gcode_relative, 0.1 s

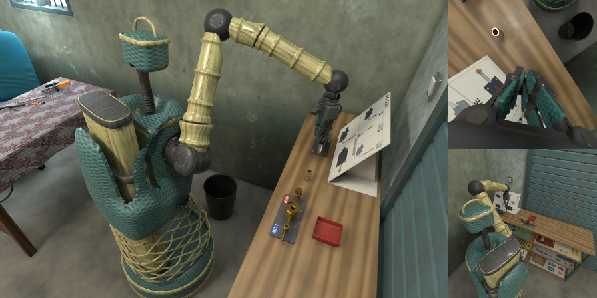R 511 -547 175, 0 0 -100, 60 80 0, 8. Base. Camera -457 -903 856, 56 53 -63, 69 -72 0

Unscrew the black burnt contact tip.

G91 G1 X-1.5 Y-3.0 Z0.0 A-0.1 B0.0 C12.4 S0.0
